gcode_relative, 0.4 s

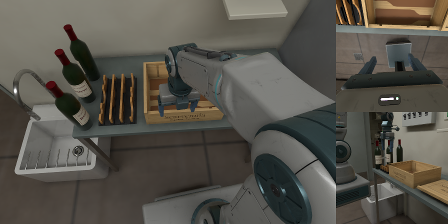R 412 54 251, -2 4 -100, -1 -100 -4, 91. Base. Camera 108 137 824, 47 -8 -88, -19 -98 -1

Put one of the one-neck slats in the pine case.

G91 G1 X66.6 Y49.7 Z-36.3 A3.0 B1.0 C-0.4 S50.1
